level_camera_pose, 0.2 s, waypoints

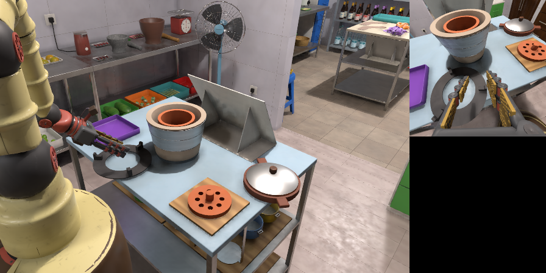R -301 631 959, 63 67 40, 49 6 -87, 47. Base. Camera 1569, 1 52 85, 100 -1 0
R425658490563567540549506413047 B500500500

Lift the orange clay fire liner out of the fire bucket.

R430647497559573535545506411047
